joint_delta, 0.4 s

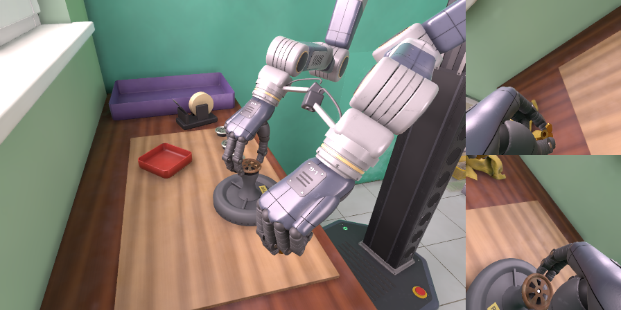R joints -12 25 -15 77 -4 -66 17, 557 -21 115, 0 0 -100, 98 19 0, 46, tips 15 14 124, 24 76 126, 6 75 125, -9 40 58, -21 40 53. L joints -29 52 67 66 -24 -61 -39, 645 215 146, 0 0 -100, -100 8 0, 0, tips 15 -37 124, 16 -58 125, 7 -45 63, -10 -43 56, -22 -42 51. Torso joints 702. Base. Camera 841 435 477, -40 -74 -54, -88 48 -1

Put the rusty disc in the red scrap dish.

R534520523504500475489485t501509499i499495500m500496499r499502498l500501499 L500500500499500500500499t501485495i502514495m500500500r500500500l501501501 B500500500
